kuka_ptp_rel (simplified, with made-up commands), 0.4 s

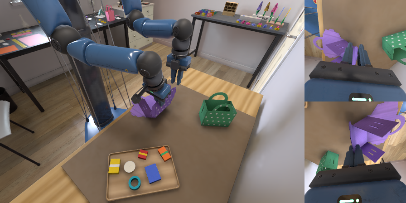R joints -15 17 78 19 -89 -74, 522 -20 128, 0 34 -94, -100 1 1, 6. L joints -11 10 93 3 -99 -71, 504 122 150, 7 -6 -100, 99 13 6, 19. Torso joints 824. Base. Camera 768 -385 552, -45 56 -69, 77 64 2

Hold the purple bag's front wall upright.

R: PTP_REL {A1 -0.06, A2 -0.02, A3 0.06, A4 -0.03, A5 -0.01, A6 0.06}
R: GRIP(6.1)
L: PTP_REL {A1 -0.67, A2 4.89, A3 -5.63, A4 -2.20, A5 -2.94, A6 -5.96}
